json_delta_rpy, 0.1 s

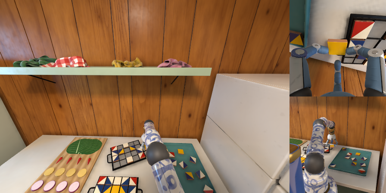R 720 169 66, 21 9 -97, 5 99 10, 41, tips 0 -34 134, 26 16 134, -18 10 130. Base. Camera 33 154 768, 94 3 -35, 4 -100 0

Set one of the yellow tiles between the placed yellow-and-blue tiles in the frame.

{"arm": {"grip": 0.18}, "base": {"forward": 0.0, "left": 1.8, "turn_left": 0.0}}
